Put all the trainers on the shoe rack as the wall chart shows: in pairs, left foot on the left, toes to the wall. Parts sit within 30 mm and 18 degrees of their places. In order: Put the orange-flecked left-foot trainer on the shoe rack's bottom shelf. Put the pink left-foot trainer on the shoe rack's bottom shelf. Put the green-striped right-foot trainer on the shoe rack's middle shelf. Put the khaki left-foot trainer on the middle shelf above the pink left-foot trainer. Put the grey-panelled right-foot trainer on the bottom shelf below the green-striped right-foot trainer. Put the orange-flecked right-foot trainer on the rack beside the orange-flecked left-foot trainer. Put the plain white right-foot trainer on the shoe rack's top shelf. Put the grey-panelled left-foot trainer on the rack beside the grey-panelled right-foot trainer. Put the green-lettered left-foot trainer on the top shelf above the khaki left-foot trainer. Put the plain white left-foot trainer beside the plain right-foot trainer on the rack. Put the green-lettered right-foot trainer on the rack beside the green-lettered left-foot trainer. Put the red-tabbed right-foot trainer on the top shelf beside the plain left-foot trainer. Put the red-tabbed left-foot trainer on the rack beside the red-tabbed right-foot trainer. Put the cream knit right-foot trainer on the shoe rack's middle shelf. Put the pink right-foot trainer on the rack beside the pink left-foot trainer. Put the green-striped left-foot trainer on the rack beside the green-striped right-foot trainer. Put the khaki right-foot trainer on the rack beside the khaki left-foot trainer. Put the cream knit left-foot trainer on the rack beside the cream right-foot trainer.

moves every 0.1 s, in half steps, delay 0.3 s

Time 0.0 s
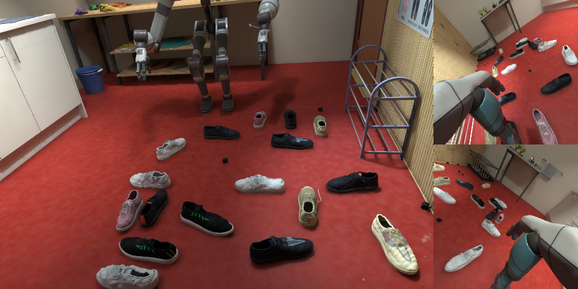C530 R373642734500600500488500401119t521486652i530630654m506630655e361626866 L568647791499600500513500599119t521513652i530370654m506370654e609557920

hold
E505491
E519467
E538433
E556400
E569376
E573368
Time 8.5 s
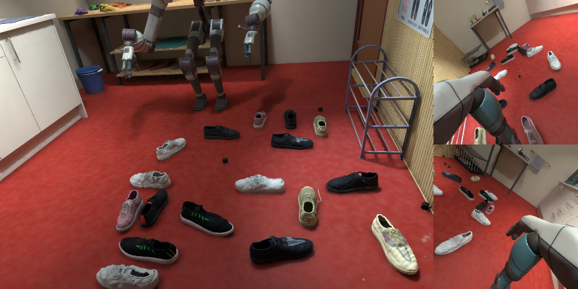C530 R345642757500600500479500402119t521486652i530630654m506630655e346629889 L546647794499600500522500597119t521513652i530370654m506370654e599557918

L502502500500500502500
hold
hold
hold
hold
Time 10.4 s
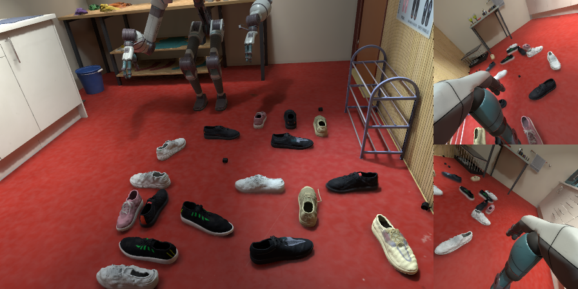C530 R345642757500600500479500402119t521486652i530630654m506630655e346629888 L546648794499600500522500597119t521513652i530370654m506370654e599557918

hold
hold
Re498506498 Le497502503
hold
hold
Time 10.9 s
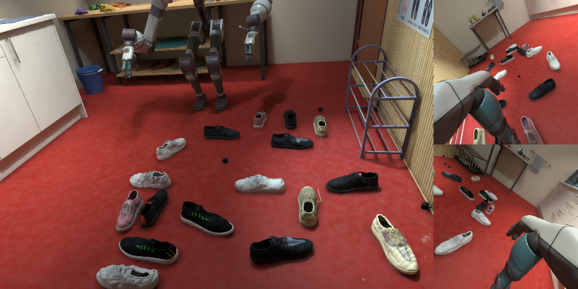C530 R345642757500600500479500402119t521486652i530630654m506630655e346629888 L547648794499600500523500597119t521513652i530370654m506370654e600557917

hold
L500502500
hold
hold
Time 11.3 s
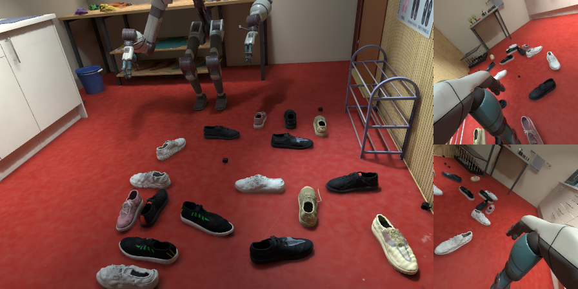C530 R345642757500600500479500402119t521486652i530630654m506630655e345630888 L547648794499600500523500597119t521513652i530370654m506370654e600557917

hold
L502500500
L502500500498500502500
hold
L500502500500500500500
hold
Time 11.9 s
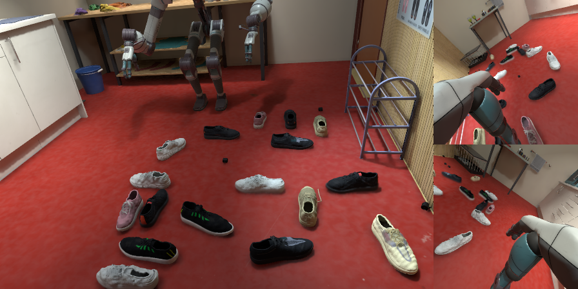C530 R345642757500600500479500402119t521486652i530630654m506630655e345630888 L547648794499600500523500597119t521513652i530370654m506370654e600557917

hold
hold
Re497506497 Le502498500
hold
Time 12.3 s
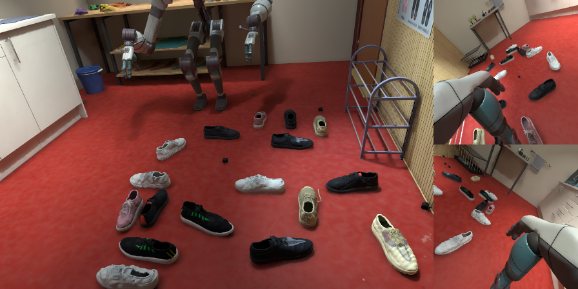C530 R345642757500600500479500402119t521486652i530630654m506630655e345630888 L547648794498600500523500597119t521513652i530370654m506370654e600557917

hold
L500500500
hold
hold
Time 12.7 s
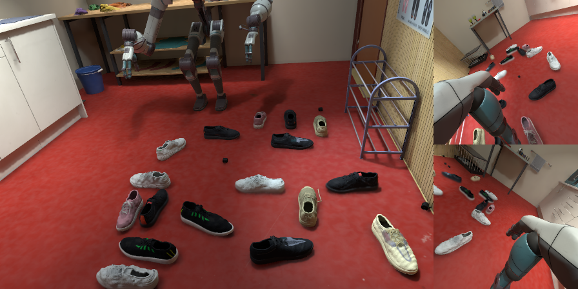C530 R345642757500600500479500402119t521486652i530630654m506630655e345631888 L547648794498600500523501597119t521513652i530370654m506370654e600557917

hold
L502500500
L502502500
hold
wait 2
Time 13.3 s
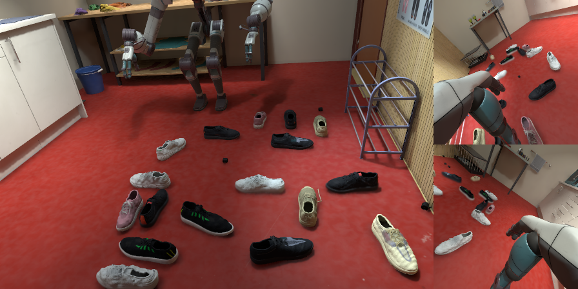C530 R345642757500600500479500402119t521486652i530630654m506630655e345631888 L547648794498600500523501597119t521513652i530370654m506370654e600557917

hold
Re497506497 Le502498498
L502502498500500502500
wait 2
L500500502
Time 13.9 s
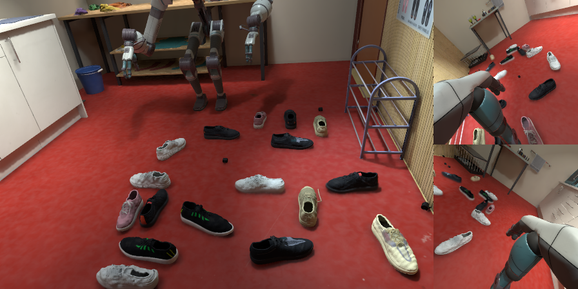C530 R345642757500600500479500402119t521486652i530630654m506630655e345631887 L547649794498600500523500597119t521513652i530370654m506370654e600557917

hold
hold
hold
hold
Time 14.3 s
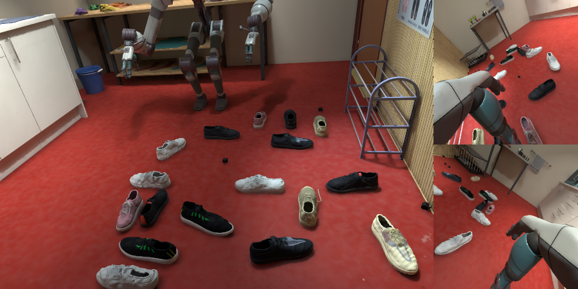C530 R345642757500600500479500402119t521486652i530630654m506630655e345632887 L547649794497600500523501597119t521513652i530370654m506370654e601556916

hold
hold
hold
hold
Re498506498 L502502498e498502500
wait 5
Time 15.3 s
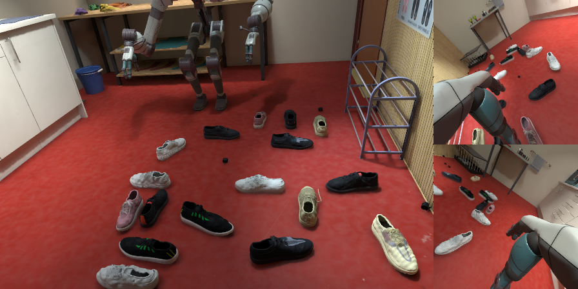C530 R345642757500600500479500402119t521486652i530630654m506630655e344632887 L547649793497600500523501597119t521513652i530370654m506370654e601557916

hold
L502502500
hold
hold
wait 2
